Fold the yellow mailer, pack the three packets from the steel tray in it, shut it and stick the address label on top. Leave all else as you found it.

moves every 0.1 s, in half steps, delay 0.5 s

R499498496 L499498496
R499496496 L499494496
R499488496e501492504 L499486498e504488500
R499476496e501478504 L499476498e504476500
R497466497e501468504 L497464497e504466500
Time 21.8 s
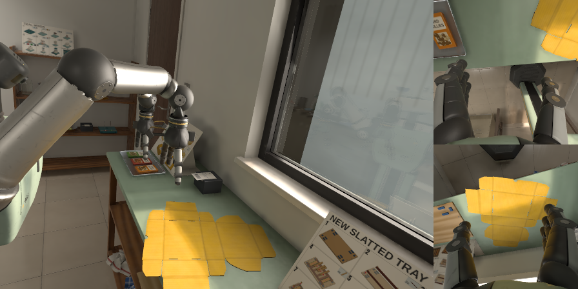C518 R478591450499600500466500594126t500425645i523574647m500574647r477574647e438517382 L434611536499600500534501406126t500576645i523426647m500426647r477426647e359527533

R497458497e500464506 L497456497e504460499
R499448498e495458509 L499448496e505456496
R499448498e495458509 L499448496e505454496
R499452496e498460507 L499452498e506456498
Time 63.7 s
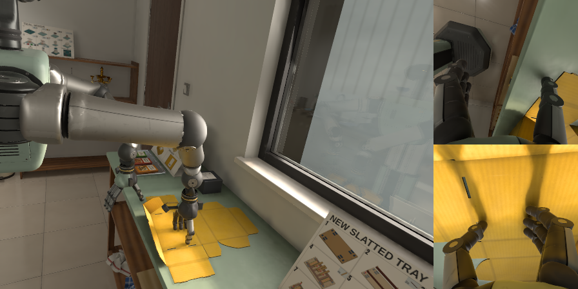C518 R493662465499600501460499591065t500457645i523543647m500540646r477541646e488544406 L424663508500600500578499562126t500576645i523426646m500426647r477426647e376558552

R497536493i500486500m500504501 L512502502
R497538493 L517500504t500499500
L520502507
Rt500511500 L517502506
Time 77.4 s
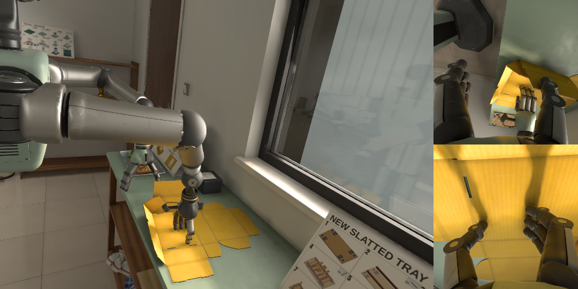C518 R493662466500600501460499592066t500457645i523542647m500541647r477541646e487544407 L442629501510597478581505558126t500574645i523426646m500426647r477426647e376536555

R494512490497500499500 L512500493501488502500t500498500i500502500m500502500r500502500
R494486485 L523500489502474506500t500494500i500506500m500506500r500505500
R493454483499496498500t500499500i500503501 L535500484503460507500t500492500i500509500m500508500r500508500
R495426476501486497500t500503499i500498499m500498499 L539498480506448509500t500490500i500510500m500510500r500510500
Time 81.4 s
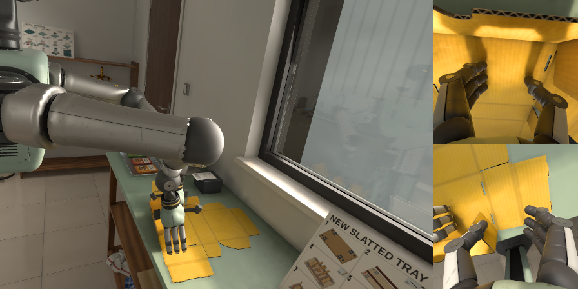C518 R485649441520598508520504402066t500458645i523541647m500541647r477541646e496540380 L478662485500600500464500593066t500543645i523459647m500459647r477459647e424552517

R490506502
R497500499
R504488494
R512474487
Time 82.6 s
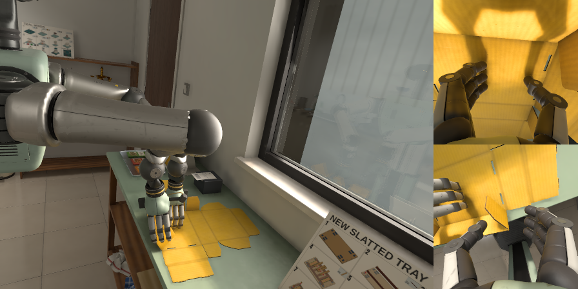C518 R475640440519598508516505401067t500456645i523541647m500541647r477541646e496535378 L478662486500600500464500593066t500542645i523459647m500459647r477459647e424552517

R538500483521576532500
R536502482521574531500
R538502483519576531500e476518423 Lt500499501
R536502483520574533500e474516429
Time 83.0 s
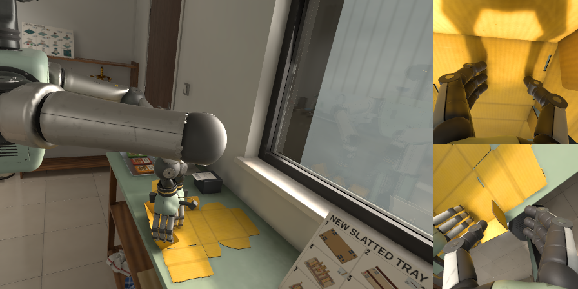C518 R482638436505599514471515406067t500457645i523541647m500541647r477541646e496537359 L478662486500600500464500593066t500542645i523459647m500459647r477459647e424552517

R538504492518568536500e479514446
R539510500516564541500 Lr500500501
R545514510515560548500
R550520517514560552500
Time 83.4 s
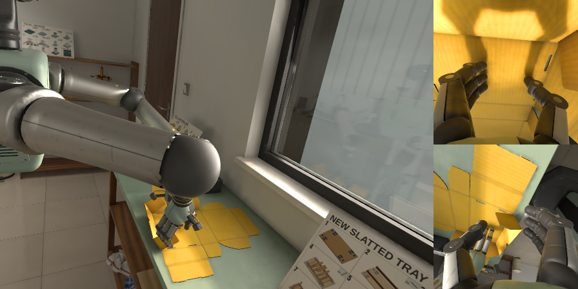C518 R490638432495595530421514440067t500457645i523541647m500541647r477541646e492542341 L478662486500600500464500593066t500543645i523459646m500459647r477459647e424552517

R550524519513560555500
R550524517514560557500 Lr500499500
R548524518516560556500
R549522520516560556500
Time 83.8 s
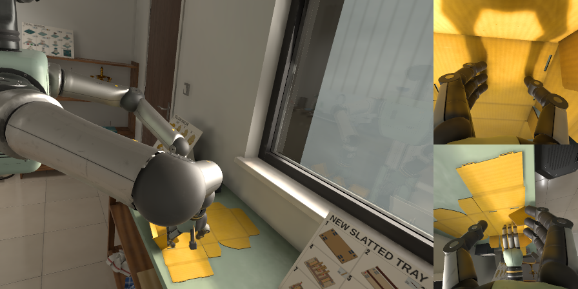C518 R497639431487588546401492487067t500457645i523541647m500541647r477541646e488547333 L478662485500600500464500593066t500543645i523459646m500459647r477459647e424552517

R546522518515560554500
R543524517514558552500
R534526515511546543500 Li500495501
R524528512507532529500 Lm500496500
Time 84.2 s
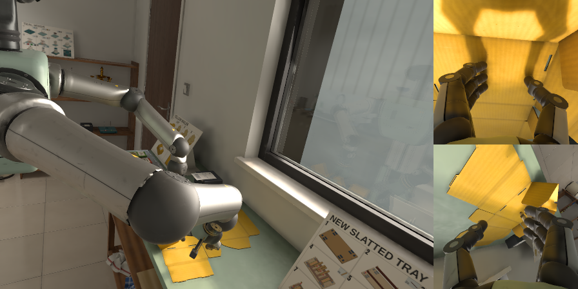C518 R508643435477575562416452527067t500457645i523541647m500541647r477541646e487555334 L478662485500600500464500593066t500543645i523459646m500459647r477459647e424552517

R513530510506518515500
R503534507 Lm500496501
R500528506500502500500 Li500495502
R498520505
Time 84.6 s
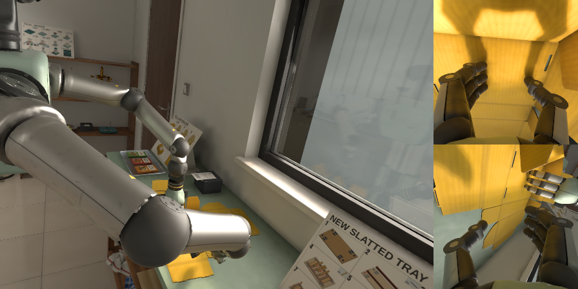C518 R518647438480558579459422548067t500457645i523541647m500541647r477541646e484566335 L478662485500600500464500593066t500543645i523459646m500459647r477459646e424552517

hold
R499508503t500498500 Lr500500501
R499506503t500497500
Rt500496500 Li500494502
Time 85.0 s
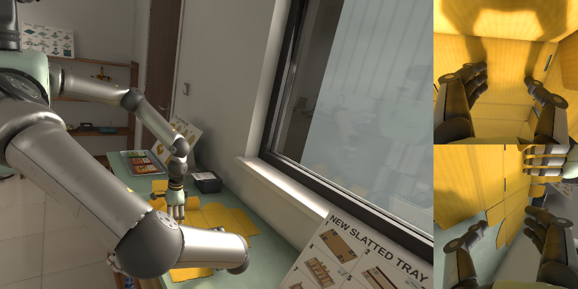C518 R520653440484554583472417549067t500457645i523541647m500541647r477541646e483571338 L478662485500600500464500593066t500543645i523459646m500459646r477459646e424552517

R498504505t500495501
R493498516t500494501 L496534501
R488492529t500493501
R486494531e504496511 L496532501
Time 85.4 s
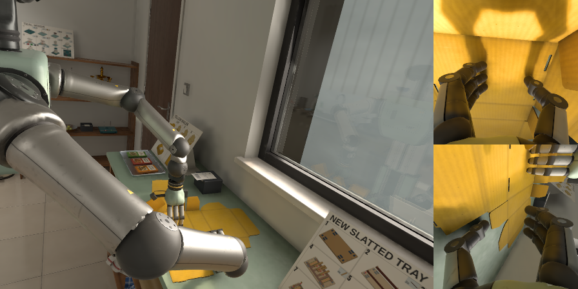C518 R520655440484554583472417549063t500461644i523541647m500541647r477541646e483572338 L478662485500600500464500593066t500543645i523459646m500459646r477459647e424552517

R491498527t500495500
R494498517 Lm500496501
R494496513t500498500 Lt500499501
R495496510t500501500
R497492510 Li500493501
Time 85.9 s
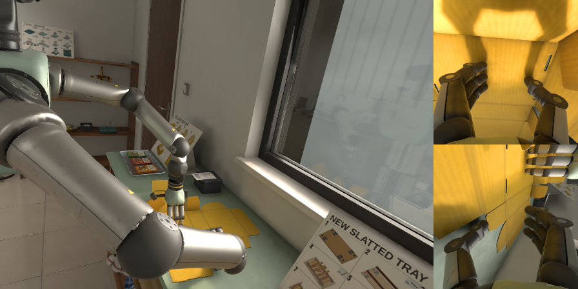C518 R518654444484554582472417549067t500457645i523541647m500541647r477541646e483572339 L478662485500600500464500593066t500543645i523459647m500459647r477459647e424552517

R497486510500498500500t500504500
R495478510497500499500t500506500
R494470517495500498500t500508500 Lm500495500r500499500
R492466524490500497500t500509500
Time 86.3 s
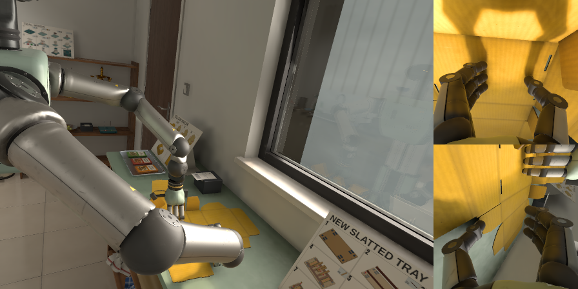C518 R518653445485555582472418550072t500452645i523541647m500541647r477541646e484571339 L478662485500600500464500593066t500543645i523460647m500459647r477459647e424552517

R488464535485500495500t500510500
R483462545483500494500t500510500 Li500493501
R479466556483500494500t500510500
R476476563485500495500
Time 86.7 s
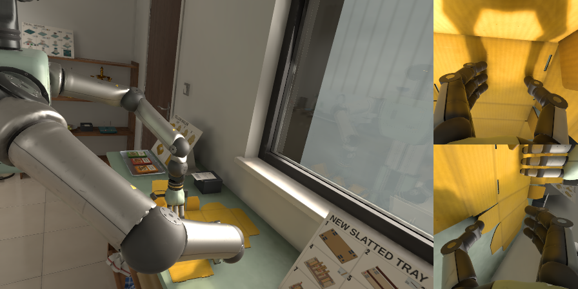C518 R517650446485557581472419552072t500451645i523541647m500541647r477541646e484568338 L478662485500600500464500593066t500543645i523460647m500459647r477459647e424552517

R477486563485502495500
R479496560483502494500t500502501 Li500493501m500496501
R479506556487500494500t500500501
R482514552490500497500t500498501
